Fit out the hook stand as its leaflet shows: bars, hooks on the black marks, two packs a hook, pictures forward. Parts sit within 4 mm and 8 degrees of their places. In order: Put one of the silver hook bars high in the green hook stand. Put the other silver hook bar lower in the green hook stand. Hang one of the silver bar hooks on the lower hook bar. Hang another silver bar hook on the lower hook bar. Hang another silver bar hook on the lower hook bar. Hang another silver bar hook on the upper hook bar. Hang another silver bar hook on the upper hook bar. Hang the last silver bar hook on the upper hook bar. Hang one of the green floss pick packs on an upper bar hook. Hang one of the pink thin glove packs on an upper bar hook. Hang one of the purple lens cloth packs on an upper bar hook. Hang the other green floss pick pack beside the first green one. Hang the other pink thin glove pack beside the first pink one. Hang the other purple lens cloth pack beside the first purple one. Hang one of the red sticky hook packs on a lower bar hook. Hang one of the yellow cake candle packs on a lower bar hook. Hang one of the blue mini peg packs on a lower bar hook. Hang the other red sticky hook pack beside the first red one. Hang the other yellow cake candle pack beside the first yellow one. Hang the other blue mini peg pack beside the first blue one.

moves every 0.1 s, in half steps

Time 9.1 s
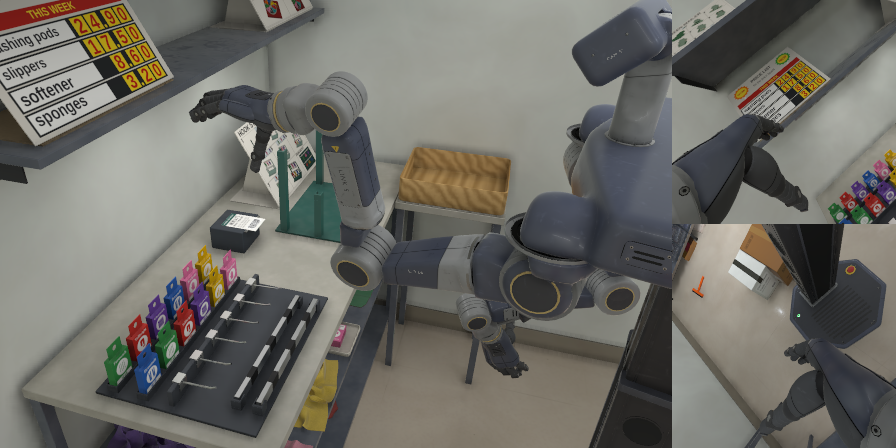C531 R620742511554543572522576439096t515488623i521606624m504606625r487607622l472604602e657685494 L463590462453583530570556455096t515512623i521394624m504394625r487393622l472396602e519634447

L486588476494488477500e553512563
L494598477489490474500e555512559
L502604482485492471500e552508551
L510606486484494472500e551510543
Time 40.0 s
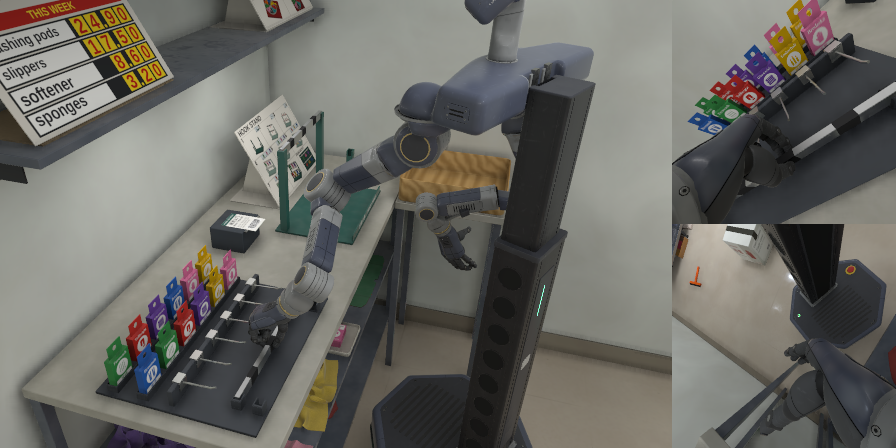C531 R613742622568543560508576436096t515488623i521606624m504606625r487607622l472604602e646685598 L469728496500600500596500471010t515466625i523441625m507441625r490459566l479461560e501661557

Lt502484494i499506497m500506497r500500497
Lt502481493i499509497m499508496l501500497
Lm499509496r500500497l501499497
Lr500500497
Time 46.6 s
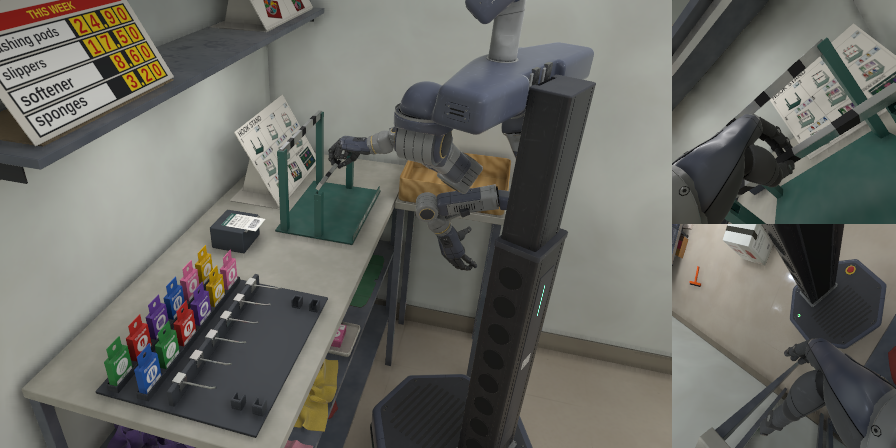C531 R614742622568543560508576435096t515488623i521606624m504606625r487607622l472604602e646685598 L507691666450585513582552475007t515464624i524442625m506442625r490457556l478458551e587657580

L503508497505500497500
L504506499502500493500
L499502498499500488500
L498500499496500485500
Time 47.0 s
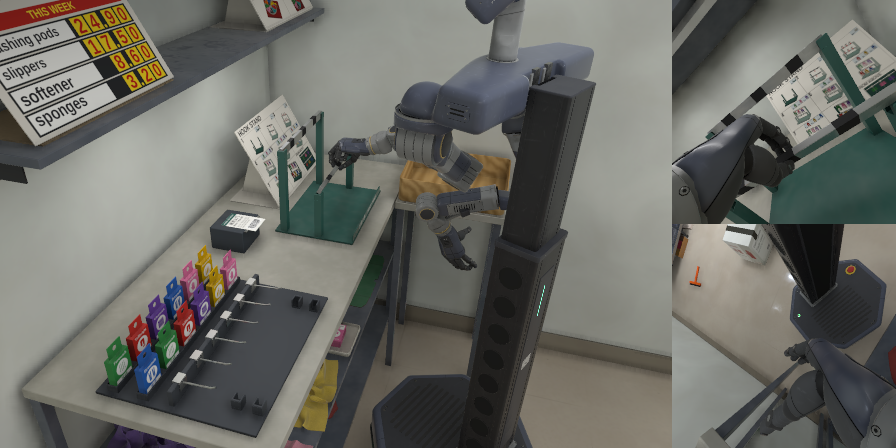C531 R614742622568543560508576436096t515488623i521606624m504606625r487607622l472604602e646685598 L508693667454588514584548475007t515464624i524442625m506442624r490457556l478458551e587656581

L497498497495500481500e508466523
L495498497494500477500
L494498500493500475500
L492500500493500473500
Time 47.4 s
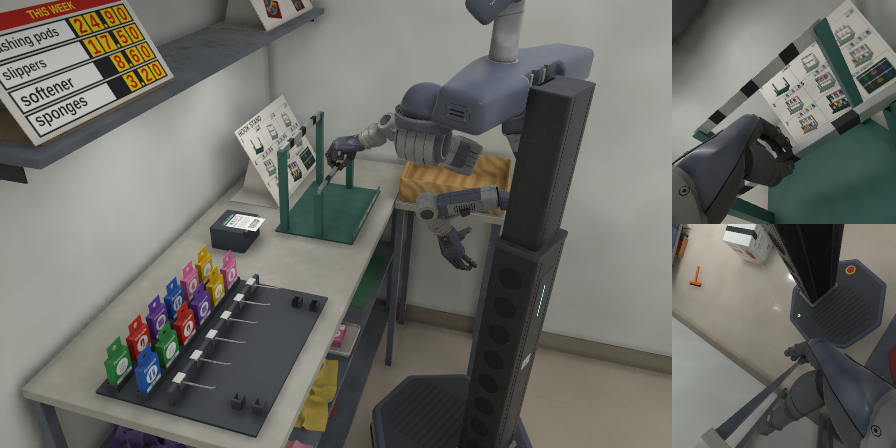C531 R614742622568543560508576436096t515488623i521606624m504606625r487607622l472604602e646685598 L507693667473596509592529473007t515464624i524442625m506442625r490457556l478458551e588648587

L493504498493500473500
L493506498494500477500
L495510497493500481500e480464526
L495510497493500483500e479470522
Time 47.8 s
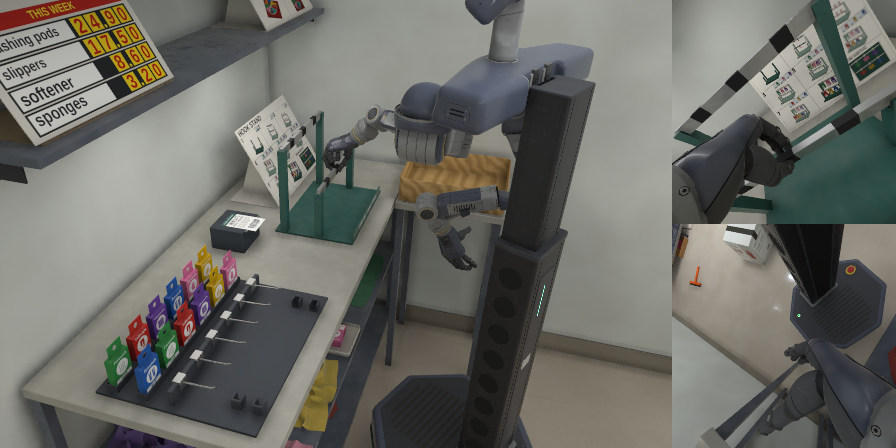C531 R614742622568543560508576436096t515488623i521606624m504606625r487607622l472604602e646685598 L506695667489599504595511472007t515463624i524442625m506442625r490457556l478458551e584639593

L495508497496500485500
L497506497496500486500
L497502497498500492500
hold
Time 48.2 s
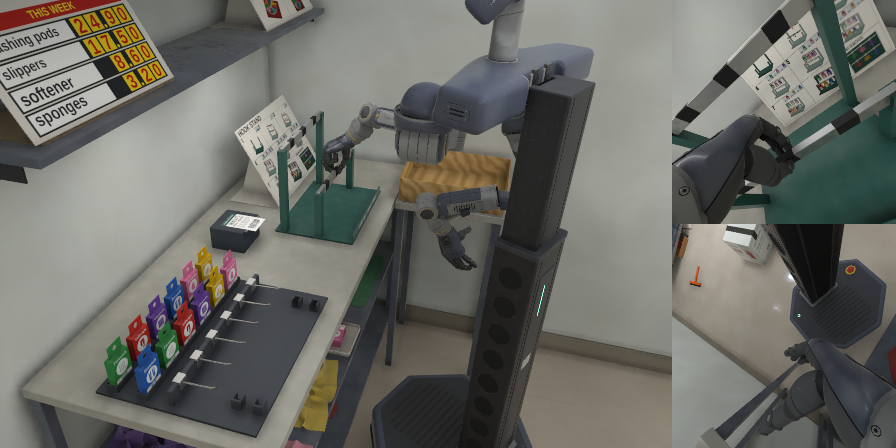C531 R614742622568543560508576436096t515488623i521606624m504606625r487607622l472604602e646685598 L506697667498600501596503472007t515464624i524442625m506442625r490457556l478458551e580636596

hold
Lt500487495i499507497m500506497
Lt500495498i500503499m500502499
Lt500501500i500499500m500499500
Lt500502500i500498500m500498500
Lt500503500i500497500m500497500
L501500498t500503500i500496500m500496500
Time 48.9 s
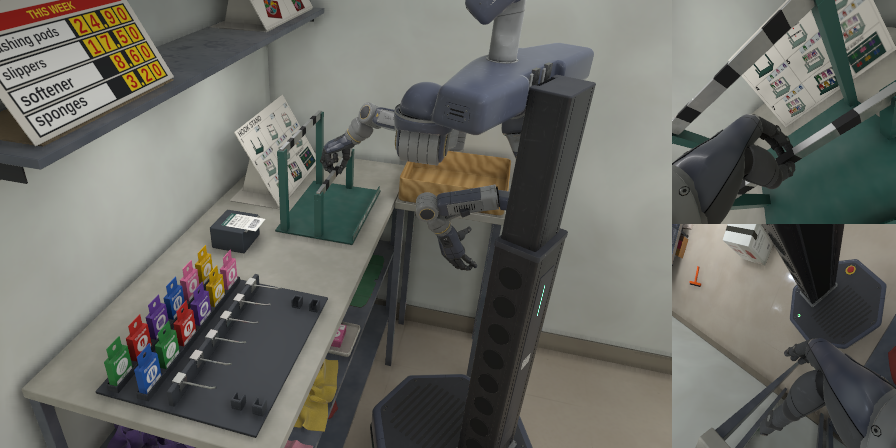C531 R614742622568543560508576436096t515488623i521606624m504606625r487607622l472604602e646685598 L506697667497600501596503472013t515467624i524439625m506439625r490457556l478458551e580636596

Lt500506500i500494500m500495500r500501502l500500502
Lm500495500r500502506l501502505
Lr500501504l501504505
Ll501502505
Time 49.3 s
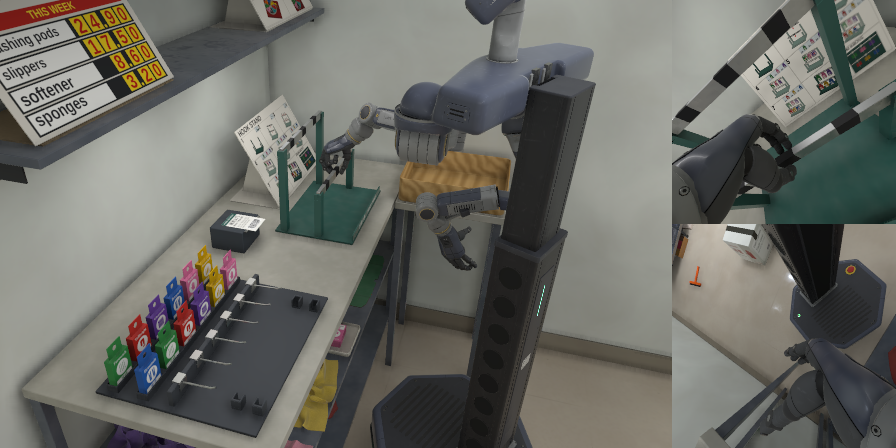C531 R614742622568543560508576436096t515488623i521606624m504606625r487607622l472604602e646685598 L506697667497600501596503472023t515472624i524434625m506433625r490459561l479461556e580636596

L499496498t500501500r500502504l500500503
L499488496l500500503
L501478496
L501468498r500500502
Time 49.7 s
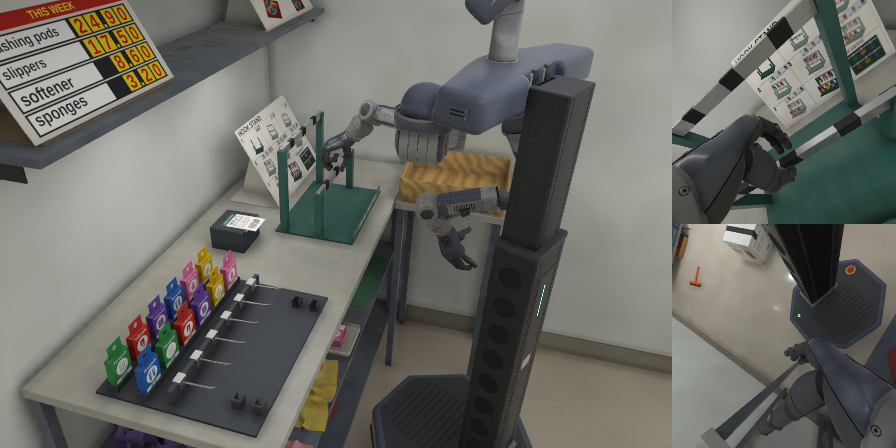C531 R614742622568543560508576436096t515488623i521606624m504606625r487607622l472604602e646685598 L506694667497600501596503472024t515473624i524434625m506433625r490461564l478461559e581635596

L501464498
L499466498r500499501
L499472496r500499501
L499484496
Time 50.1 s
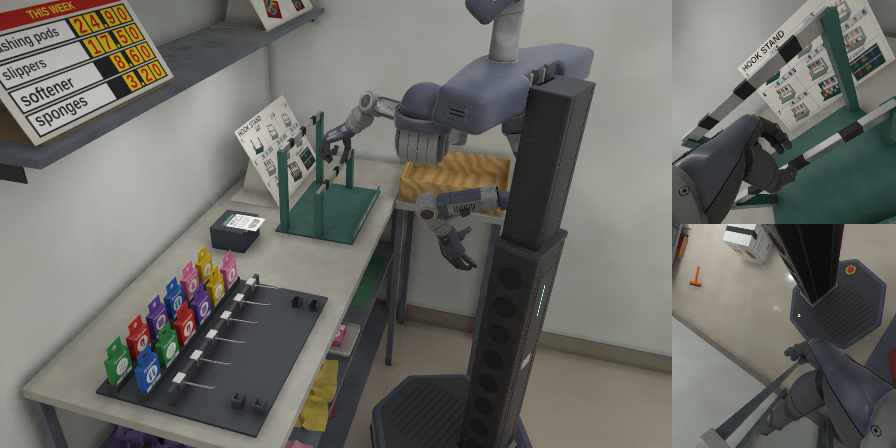C531 R614742622568543560508576436096t515488623i521606624m504606625r487607622l472604602e646685598 L506687667497600501596503472024t515473624i524434625m506433625r490460566l478461559e582632596

hold
L501498498
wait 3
Lt500501501i500498501
Lt500508502i499489503m499508495
Lt500522502i497476502m499518480
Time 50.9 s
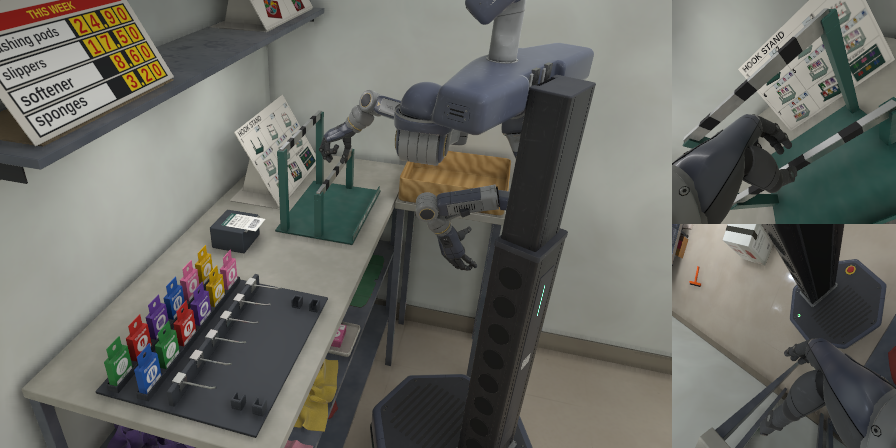C531 R614742622568543560508576436096t515488623i521606624m504606625r487607622l472604602e646685598 L506687667497600501596503472027t515475625i524430626m506435624r490460566l478461559e582631596

Lt500532499i496469499m499520464
Lt500531497i493473496m500512461
Lm501505472
Li495493498m501503489
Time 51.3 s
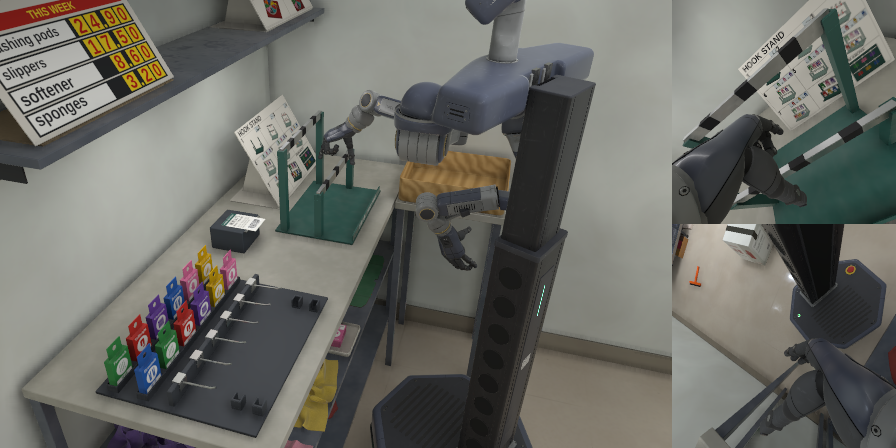C531 R614742622568543560508576436096t515488623i521606624m504606625r487607622l472604602e646685598 L506687667497600501596503472069t515510624i517396624m506455580r490460566l478461559e582631596

Li498498499m501501494
hold
L498494494
L496484486e508482500
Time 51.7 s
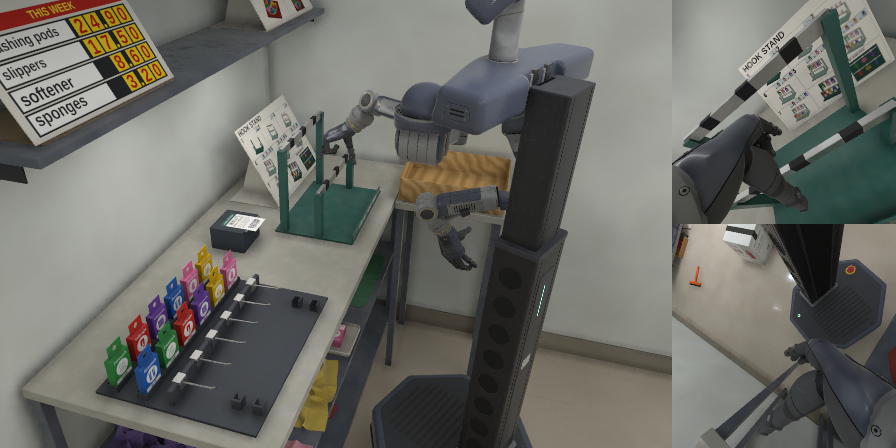C531 R614742622568543560508576435096t515488623i521606624m504606625r487607622l472604602e646685598 L506687667497600501596503472070t515512623i515398625m507456574r490460566l478461559e582631596

L496480470t500493502i500507501e518480497
L492482446499500498500t500488501i500512500
L485484421t500487501
L483484403t500489500
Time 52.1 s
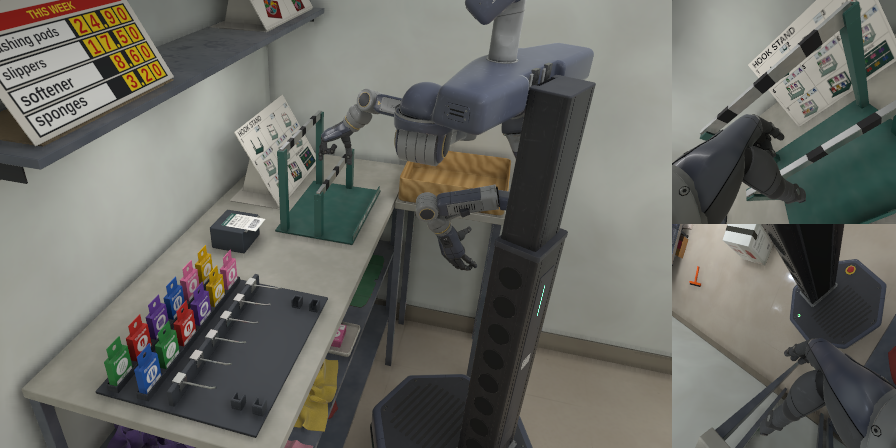C531 R614742622568543560508576435096t515488623i521606624m504606625r487607622l472604602e646685598 L504683656498600501596502472053t515501625i515410626m507456574r490460566l478461559e588627594

L480488394t500489500i500508500e537478482
L478492392t500488500i500513500e529472486
L476496393t500489500i500513500e520474491
L474498393t500490500i500511500
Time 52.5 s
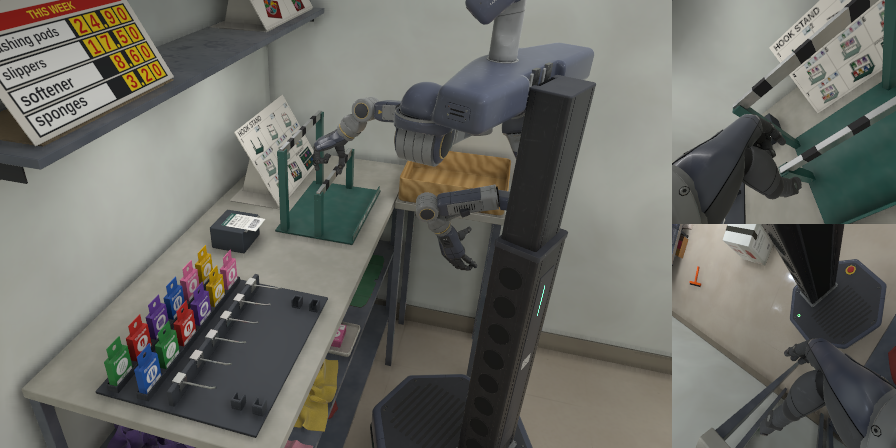C531 R614742622568543560508576436096t515488623i521606624m504606625r487607622l472604602e646685598 L499681632498600502596502472034t515488625i515422625m507456574r490460566l478461559e595622591

L471502392t500491500i500505500
L468508395498500499500t500491500i500505500
L462512396t500501500i500504500e474502517
L456514398t501495499i501511498m500500498r500500498l501500499e461514523
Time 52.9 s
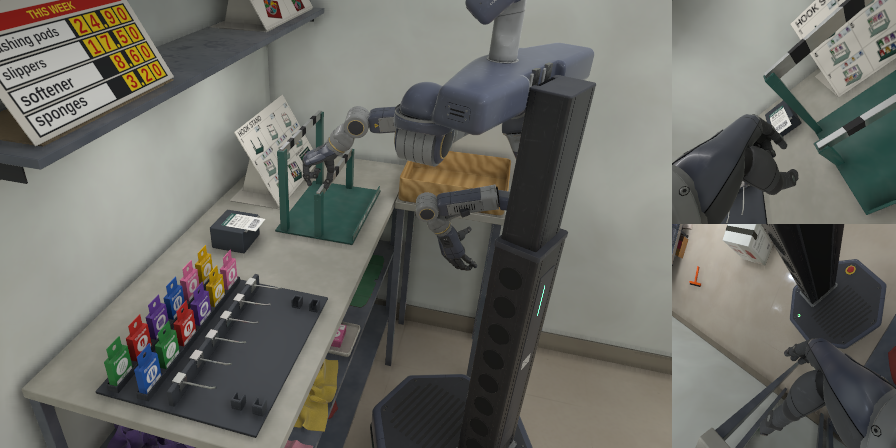C531 R614742622568543560508576436096t515488623i521606624m504606625r487607622l472604602e646685598 L492683609499600501596501472021t515479625i515429625m507456574r490460566l478461559e593621592

L453516401t500499500i500501500m500501500r499500500l501500500e449526526
L450518406t501490498i501506498m500500499r500500499l500500499
L446522407499502498500t500499500i499496501m500500501r500500501l500500501
L443522410t500497500i500503500
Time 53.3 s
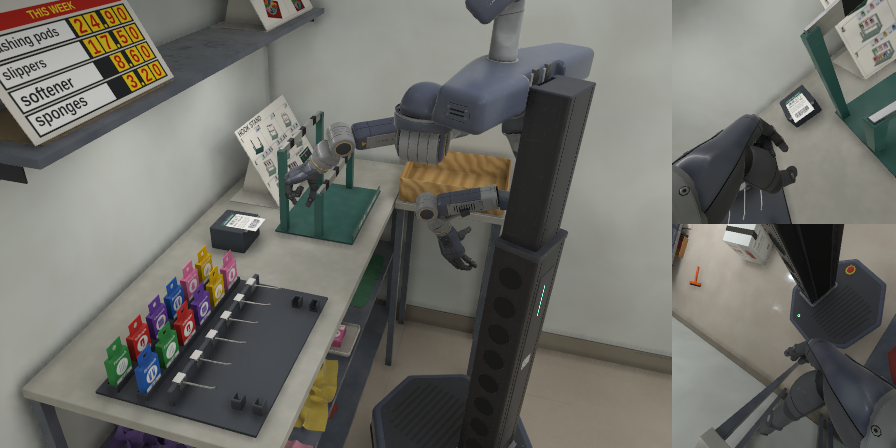C531 R614742622568543560508576436096t515488623i521606624m504606625r487607622l472604602e646685598 L480687588500600501596501471013t516473623i516435624m507456573r490460565l479461559e578630598

L439524411t499502501i499496501e399550516
L440526413e394546507
L440528414e393548495
L438532415t500501500e393546485
